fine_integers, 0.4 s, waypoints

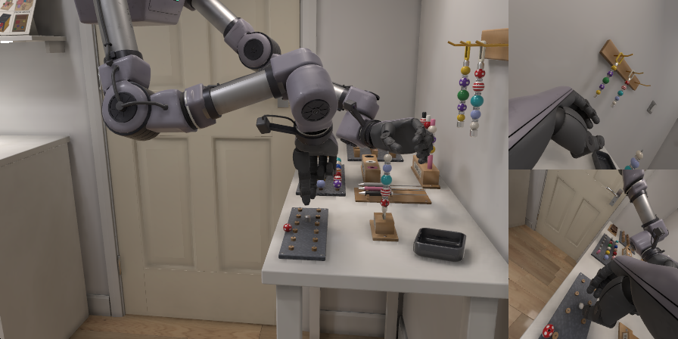R 428 -277 63, 1 -1 -100, 0 100 -1, 21, tips 15 29 125, 22 64 126, 5 65 125, -11 40 66, -27 38 59. L 619 -186 142, 0 -98 -19, -95 6 -29, 21, tips 15 -29 125, 22 -65 126, 5 -65 125, -12 -65 122, -32 -65 109. Base. Camera 481 -1140 338, -17 95 -25, 99 17 -2
42843,-27651,6295,-10,31347,-86,2052,1477,2892,12457,2198,6413,12561,500,6475,12501,-1128,3983,6606,-2705,3761,5927,61936,-18631,14187,11670,-15936,13078,2071,1526,-2903,12466,2204,-6476,12552,500,-6472,12537,-1238,-6506,12178,-3186,-6515,10929,0,0,0

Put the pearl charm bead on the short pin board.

42805,-27594,6443,-15,31383,-38,2171,1481,2689,12508,2260,6715,12611,500,6278,12400,-1130,3982,6616,-2728,3756,5936,61941,-18610,14180,11674,-15938,13077,2040,1528,-2988,12419,2198,-6471,12515,500,-6476,12542,-1265,-6506,12181,-3177,-6546,10928,1,-9,0
